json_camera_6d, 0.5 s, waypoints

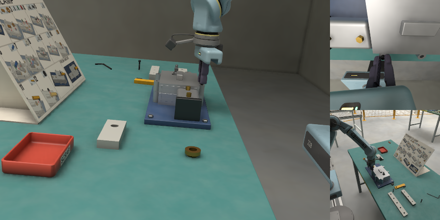R 100 -87 1011, -8 95 31, -21 -32 92, 10. Base. Camera 317, 8 -95 -31
{"arm": {"position": [0.100, -0.087, 1.011], "rotation": [-0.974, -0.009, -0.225, -0.210, -0.323, 0.923], "gripper": 0.010}, "base": [0.000, 0.000, 0.000]}

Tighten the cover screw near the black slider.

{"arm": {"position": [0.095, -0.086, 1.009], "rotation": [-0.237, 0.286, -0.928, -0.968, -0.148, 0.202], "gripper": 0.016}, "base": [0.000, 0.000, 0.000]}
